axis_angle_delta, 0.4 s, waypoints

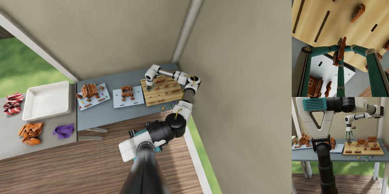R 495 -277 80, 0 0 -100, -98 18 0, 2, tips 0 -9 199, 4 5 199, -4 5 199. Base. Camera 27 -33 1185, 33 -14 -93, -40 -92 0

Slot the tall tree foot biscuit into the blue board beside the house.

position: 1.6 5.9 6.5; rotation: 0.42 0.54 -0.73 0.7; gripper: 2.3; thumb: 0.0 2.1 -0.8; index: -2.0 -1.9 -1.2; middle: 1.9 -1.9 -1.2
base: 0.0 0.0 0.0
